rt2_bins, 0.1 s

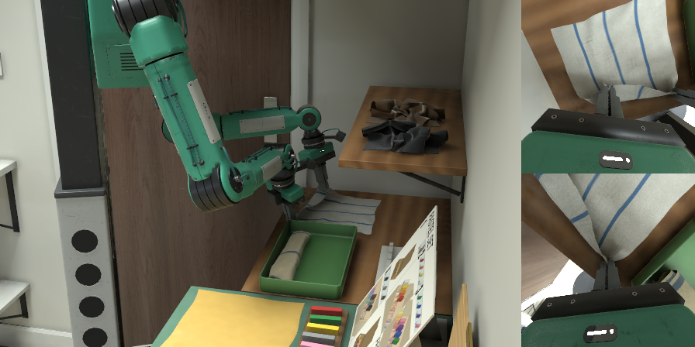R 431 17 819, 22 17 -96, 47 -88 -5, 2. L 547 133 865, 20 -17 -96, -77 -64 -4, 2. Base. Camera 113 -1744 1629, 12 93 -35, 99 -13 -1

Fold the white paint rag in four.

0 128 128 128 128 128 128 255 124 132 130 126 123 132 255 128 128 128
